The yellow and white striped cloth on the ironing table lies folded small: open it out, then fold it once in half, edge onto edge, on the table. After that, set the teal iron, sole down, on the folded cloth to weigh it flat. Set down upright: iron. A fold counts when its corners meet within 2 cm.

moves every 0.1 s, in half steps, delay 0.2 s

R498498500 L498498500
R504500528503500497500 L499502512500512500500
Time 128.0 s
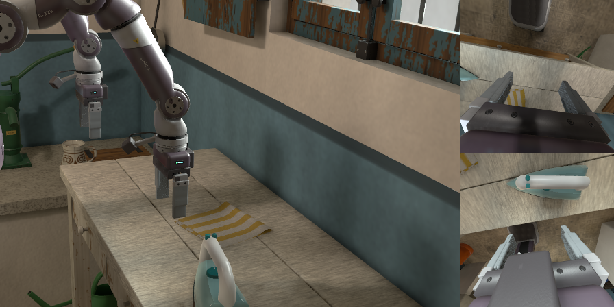C520 R475639554500600500543500410094e433526545 L413628640499600500457500590094e376513629

R513504571506498491500 L501508533500530500500
R519508599507496487500 L502514548500542500500
R521508605507496485500 L503516552500544500500
R522506603507498485500 L503514550500544498500
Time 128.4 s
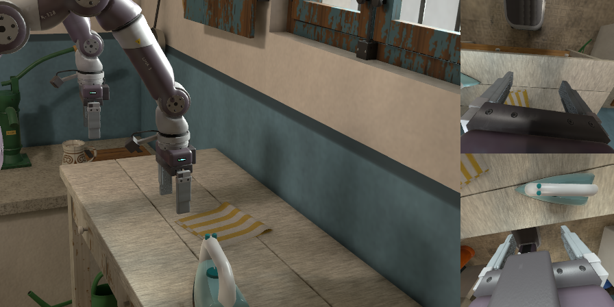C520 R478640567506600503544500410094e433529551 L414630646499600500476500597094e378515633

R520508603509498488500 L502512548500546498500
R518508602509496486500 L500512547502546500500
R520506603509496486500 L502512548502544498500
R522506601509496486500 L503514548502544498500
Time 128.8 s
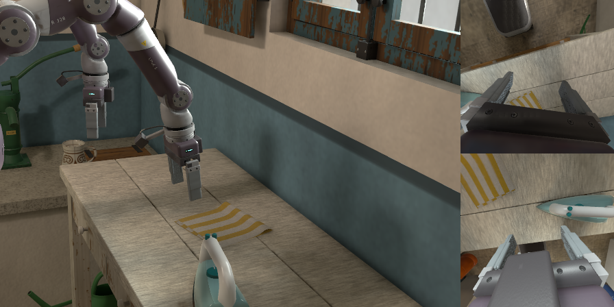C520 R483642590516598508546500411094e433534563 L415634657499600499510501599094e380518640

R522508603509496486500 L503514548502544500500
R522508603509498486500 L503512548502544500500
R522508603509498486500 L502512548500544500500
R520508603507496485500 L502514546500544498500
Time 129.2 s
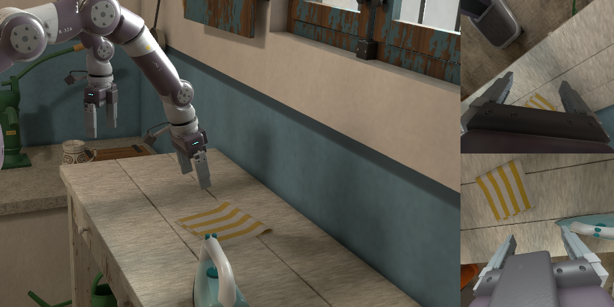C520 R488644613525596514548501412094e432543574 L416637668499600500543501590094e382523646

R520506603507496485500 L504514546502544498500
R520508601510496484500 L504512546502544500500
R522508601510496484500 L502512546502544500500
R516504575507498489500 L501508533502534498500
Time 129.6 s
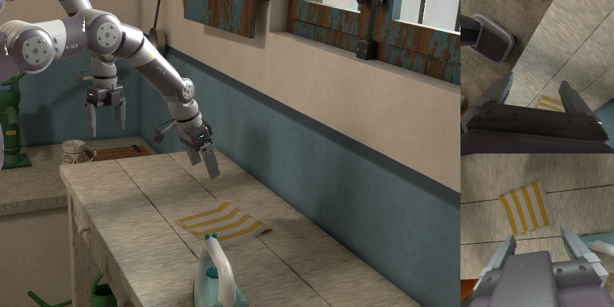C520 R494646638536591521550500414094e430556584 L417641680499600499574501567094e383528653

R505500532 L499502512
R502498502
hold
L499496496500500500500
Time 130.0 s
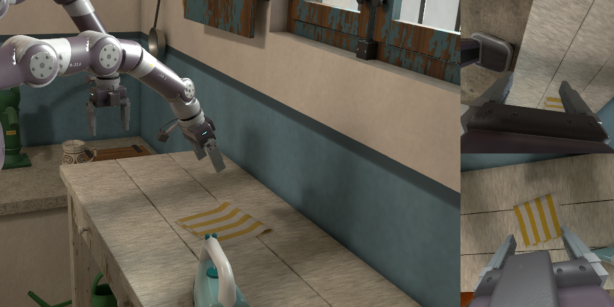C520 R495647646539590522551500414094e429565588 L417642684500600500581500559094e383530656

R498498498
R498500500 L500500500
R498506498e500510500 L498508498e504512501
R499518496e502522500 L499520496e502524500
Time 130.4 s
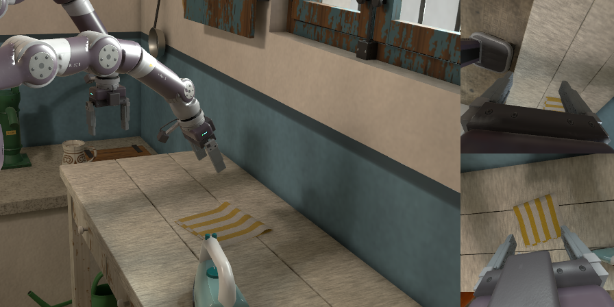C520 R495647646539589523551500414094e429565588 L417642684500600500581500559094e383530656

R499534496e502538500 L499532496e504536501
R498542498e500546500 L498540498e505542503
R498538498e500544500 L498540498e505540503
R498532498e500538500 L498532498e502536500
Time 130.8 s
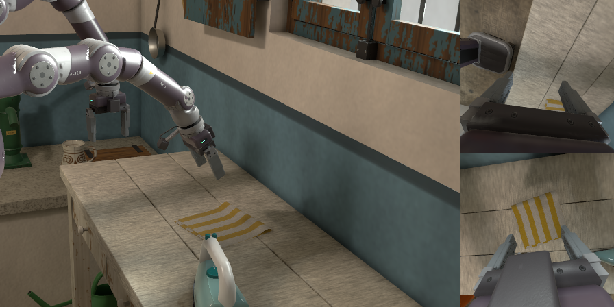C520 R495654646539589523551500414094e429572588 L417649683500600500581500559094e383537656

R498530498e500538500 L498530498e502536500
R497532495e500538500 L498530498e502536500
R499532496e500538500 L498532498e502538500
R498530498e500538500 L500530498e502536500
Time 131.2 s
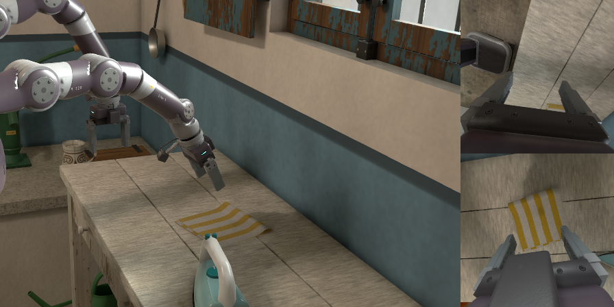C520 R495663646539589523551500414094e429579588 L417658683500600500581500559094e383544656

R498532498e500538500 L500532498e502536500
R498530498e500536500 L498530498e502534500
R499528496e500534498 L498526498e500532500
R498528498e500536498 L498528498e502534500
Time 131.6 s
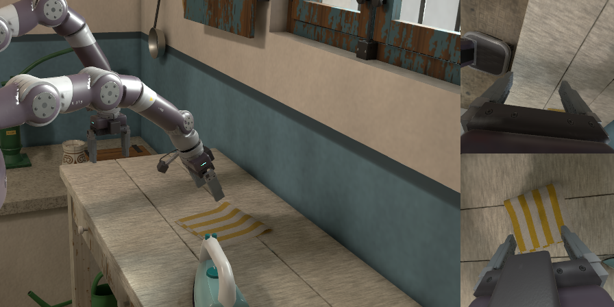C520 R495670646539589523551500414094e430587588 L417665684500600500581500559094e383552656

R498528498e500536500 L498530498e502534500
R498528498e500536500 L498530498e502534500
R498522498e500530498 L498522498e500530498
R498510498e498520498 L498510498e498520498
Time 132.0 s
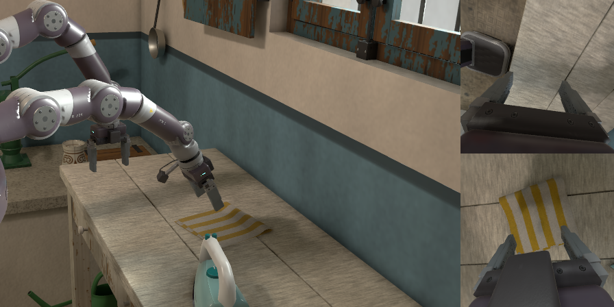C520 R495677646539589523551500414094e429594588 L417672684500600500581500559094e383559656

hold
hold
hold
hold
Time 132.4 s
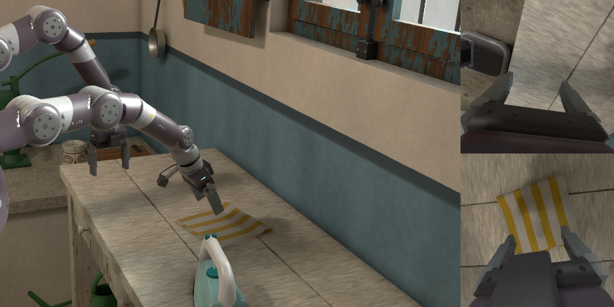C520 R495678646539589523551500414094e429596588 L417673684500600500581500559094e383561656

R503530497503500497500
R507560497506500493500
R507564497504500493500
R507550497504500493500
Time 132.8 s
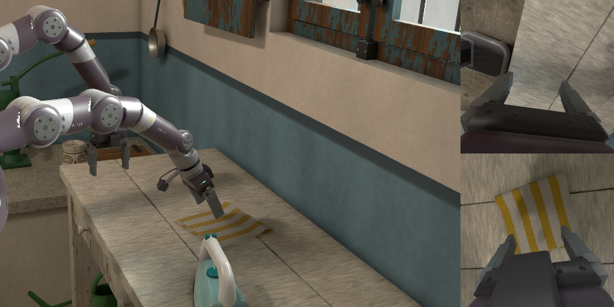C520 R497686646541588524551500414094e430601588 L417673684500600500581500559094e383561656

R503540497
R498530498
R497524497
R495526495
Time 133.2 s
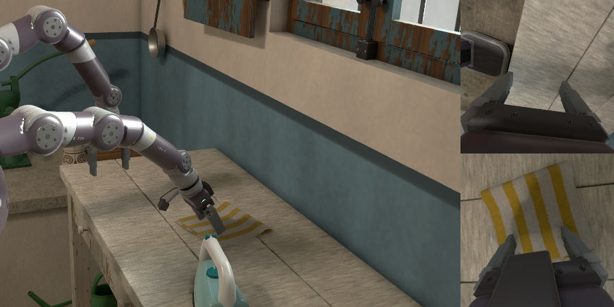C520 R498693646544586526551500414094e430609588 L417673683500600500581500559094e383561656

R497528495
hold
hold
hold
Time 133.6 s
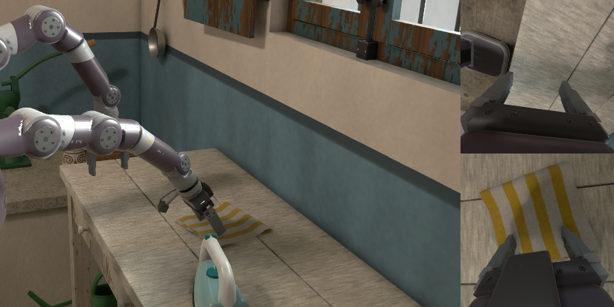C520 R498693646545586526551500414094e430611588 L417673683500600500581500559094e383561656

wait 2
R473528482493500511500
R451526470489500520500
R439524462486500524500
R434522458484500525500
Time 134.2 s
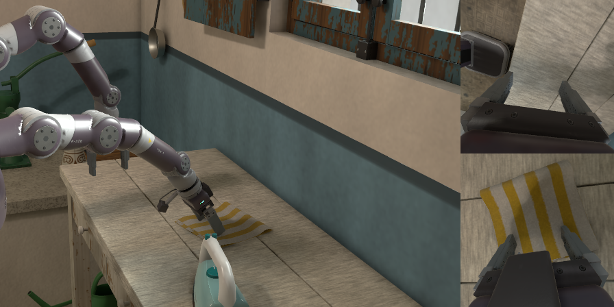C520 R495693645542587525551500414094e430607588 L417673684500600500581500559094e383561656

R434520458484500525500
R436518459486500526500
R437516461486500526500
R439514462484500523500
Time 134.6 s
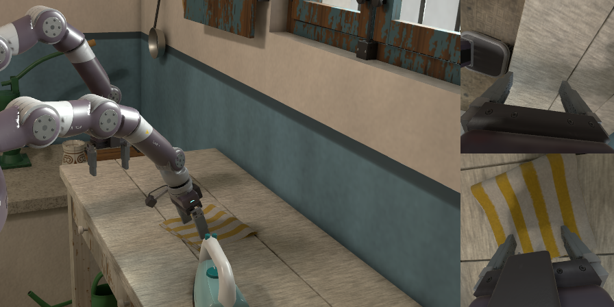C520 R483694639528595517551500414094e429598588 L417673684500600500581500559094e383561656

R439512462486500524500
R439510462486500524500
R439508463486500524500
R442506466487500522500
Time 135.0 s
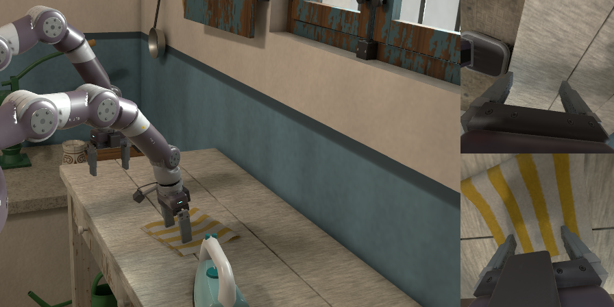C520 R470695631511599507551500414094e427593588 L417673684500600500581500559094e383561656

R464500477491500514500
R484490488
R495472495
R498456498500496500497 L499498496
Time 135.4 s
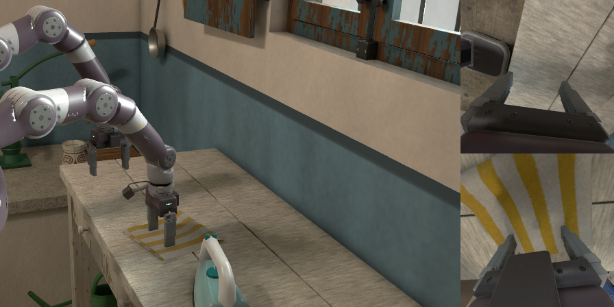C520 R463694627501600500551500414094e427591588 L417673684500600500581500559094e383561656

R495462503504476501500 L497494493502498500500
R491478510506456501497 L495492493
R489484512506448501500 L497494493500498500500
R489484512506446501497
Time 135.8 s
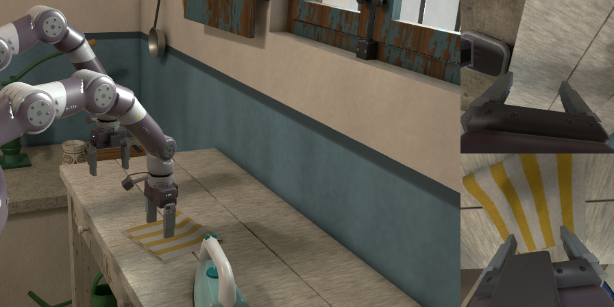C520 R462687628500600503565502424088e426585587 L417672683500600500580500560094e383560655

R491484512506446499500
R491484512506446499497
R489484512509444498500
R489484514509446498497
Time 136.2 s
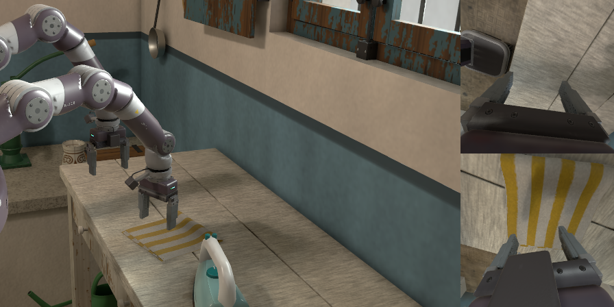C520 R460684631498600506590504457082e425583587 L417672683500600500580500560094e383560655

R489484512507446497500
R491484512507446495497
R491486512509446496500
R490484510509446496497
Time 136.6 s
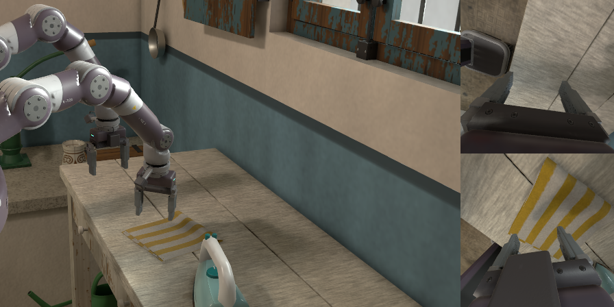C520 R458681634497599511600504494076e423581587 L417672683500600500580500560094e383560655

R490484510507446495500
R491484512508448494497
R491484512510448494500
R491484510510450494500
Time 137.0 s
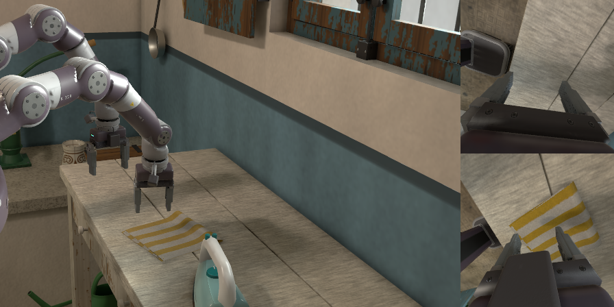C520 R456678637495599515594499535070e422579587 L417672683500600500580500560094e383560655

R495490505505470495500
R496496499502490498500
hold
hold
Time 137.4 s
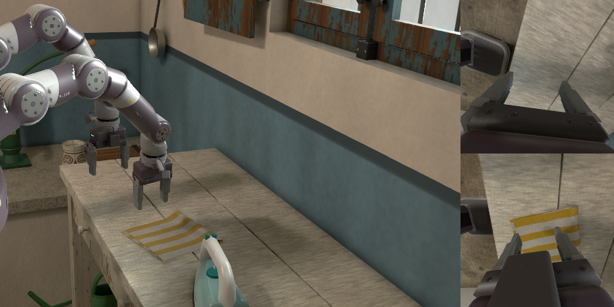C520 R455676639494598518580494560070e422578587 L417672683500600500580500560094e383560655

hold
hold
L498496498
R499496496 L499496496
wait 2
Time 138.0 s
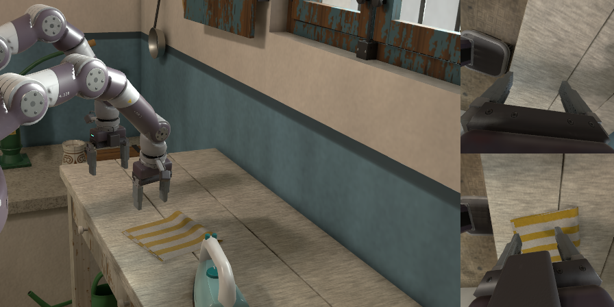C520 R454676639494598518580494560070e422577587 L417672683500600500580500560094e382560655

hold
R486532499488500497500
R474564498477500493500
R469572499475500492500
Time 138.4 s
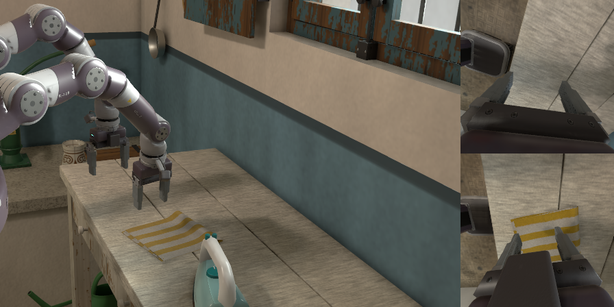C520 R453678639495599515580495560070e421580588 L417672682500600500580500560094e382560655

R473562500481500494500
R484550498489500495500
R495536497
R499526496
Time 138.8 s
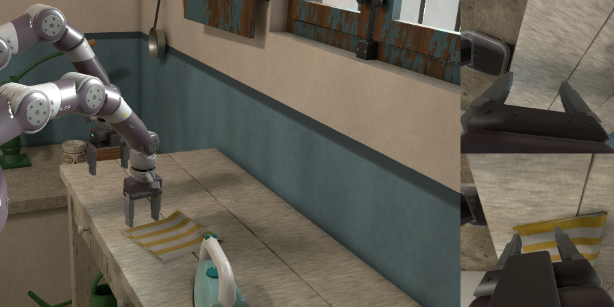C520 R449692640499600500580501560070e418592595 L417672683500600500580500560094e382560655

R498522498
R497520495
hold
hold
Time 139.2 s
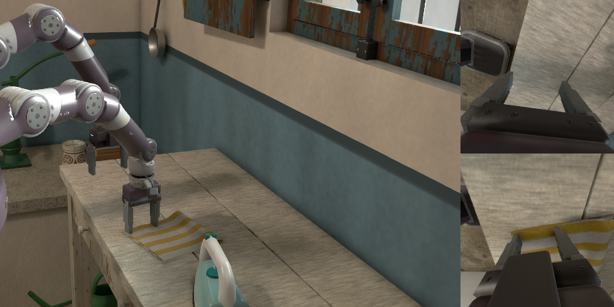C520 R449695640501600500580499560070e418595596 L416672682500600500580500560094e383560655

hold
hold
R499510496
R499504496500500502490
R499504496500500502490
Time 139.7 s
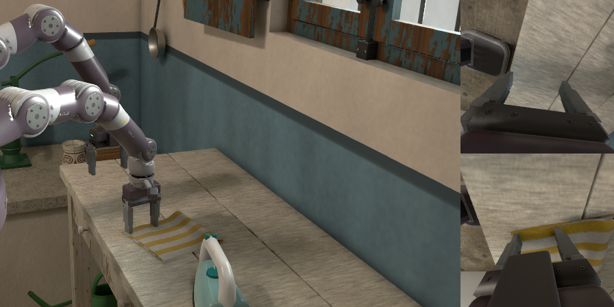C520 R449695640500600500580500560070e418594596 L417672682500600500580500560094e383560655

R497504493500500502490 L498496498
R498504491500500502490
R498504491500500502490
R500504492500500500490
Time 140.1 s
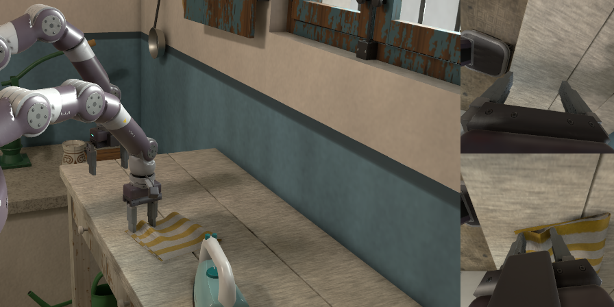C520 R449695640500600500580500560042e418594595 L417672682500600500580500560094e382560655

R500504492500500500490
R498504491500500502490
R498504491500500502490
R500504492500500502490
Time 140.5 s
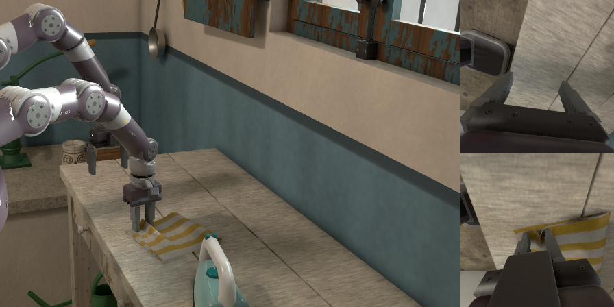C520 R449695639500600500580500560031e418594595 L417672682500600500580500560094e382560655

R500504492500500500490
R499502494500500500490
R499500494500500502493
R499494496500500502494
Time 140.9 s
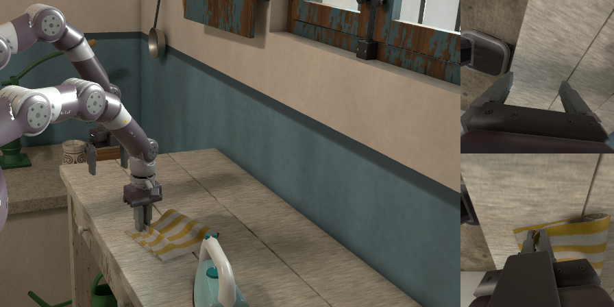C520 R449695639500600501580500560004e419593595 L417672682500600500580500560094e382560655

R499486496500500500495
R499468496
R503452497500502500500 L499498494
R522454493503514497500 L504498480
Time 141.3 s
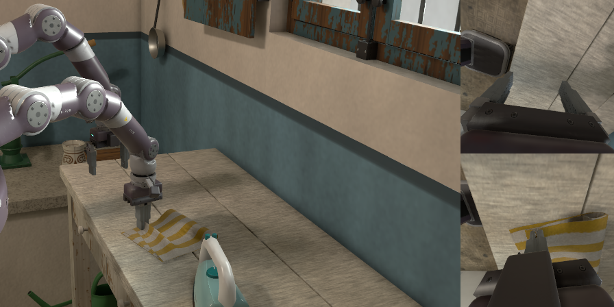C520 R449692638500600500580500560003e418590594 L417672683500600500580500560094e382560655

R541462489507526495500 L512496466
R553468485509532496500 L518496457
R555470486510534494500 L521498453
R553474485512534494500 L525502452
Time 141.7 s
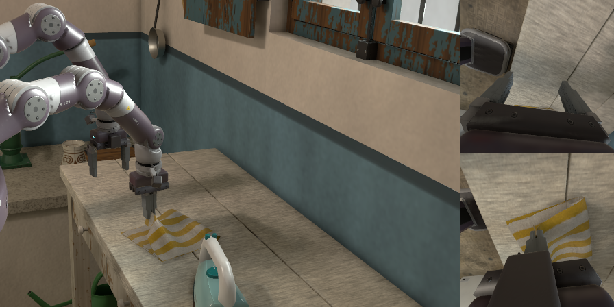C520 R459682636503600505590495543003e421584590 L420672675500600500580500560094e384559651

R553478483513532497500 L532504448
R552484479512532501500 L542508442
R552488479514532501500 L549512437
R552490479516532502500 L552514434
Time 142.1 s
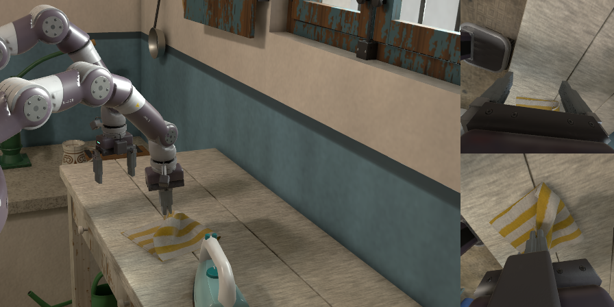C520 R470678632506599513598491518003e426582585 L428673664499600500580500560094e389560645

R550490479516532504500 L554514434
R550490479515530505500 L554514434
R550490479513530505500 L552514434
R550492479513532505500 L554514434
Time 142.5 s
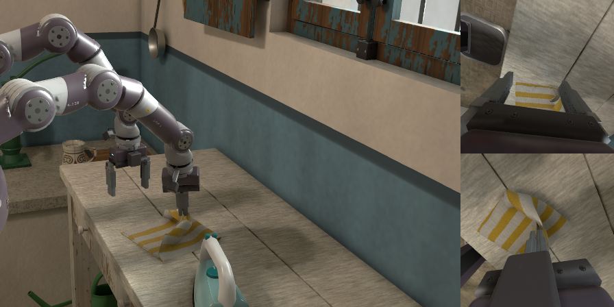C520 R481677629507597522600493497003e432582579 L438676651499600501580500560094e396565637

R548492480513528505500 L551512440498502498500
R527494488509516504500 L529506462
R507496495504506501500 L507500487
hold
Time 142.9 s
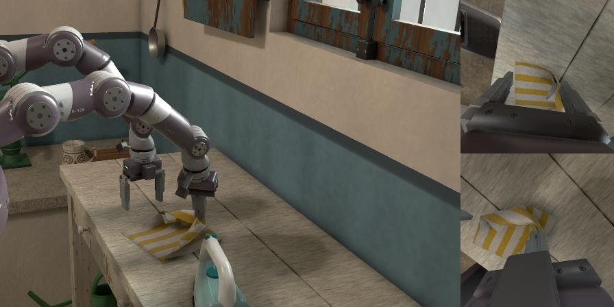C520 R490675625508595529597499478003e437584574 L448679639499600501580500560094e402570630

R496498501
hold
hold
L500500500
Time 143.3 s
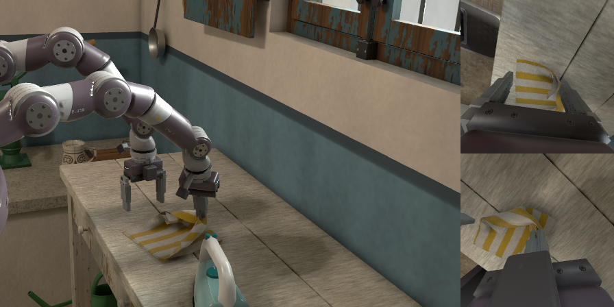C520 R490675625509595529597498477003e437584574 L448679639500600500580500560094e402570630

R498498502 L500500502
hold
hold
hold
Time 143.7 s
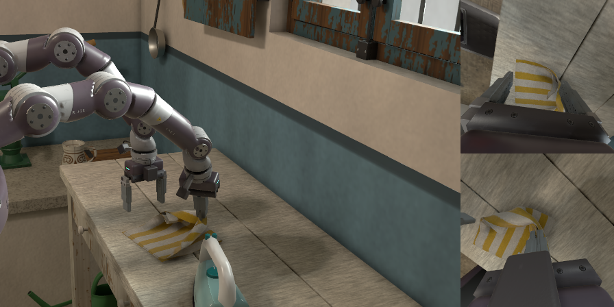C520 R490676625509595529597498477003e437585575 L449679640500600500580500560094e402571630

L498536491500500500478
L498572483500500500476
L497570487
L497550495
